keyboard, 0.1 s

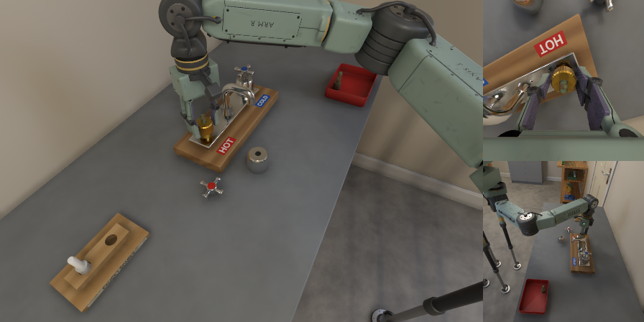R -103 403 457, 0 100 0, -82 0 -58, 46. Base. Camera 1243, -3 77 64, 100 3 0

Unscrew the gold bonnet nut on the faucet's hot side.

> e12
